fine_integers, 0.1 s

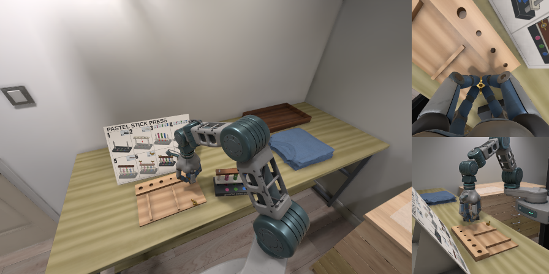R 545 49 68, 0 1 -100, 12 -99 0, 13, tips 0 -15 157, 17 0 157, 0 17 158, -16 0 158. Base. Camera 22 136 725, 75 -24 -61, -31 -95 0
54455,4943,6769,-31315,-1811,-53,1336,0,-1504,15746,1650,0,15718,0,1731,15813,-1618,0,15767,0,0,0

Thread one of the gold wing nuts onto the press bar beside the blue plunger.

54427,4850,10660,-31055,-4397,-46,52,0,-886,15476,750,0,15218,0,531,15213,-518,0,15267,19,0,3
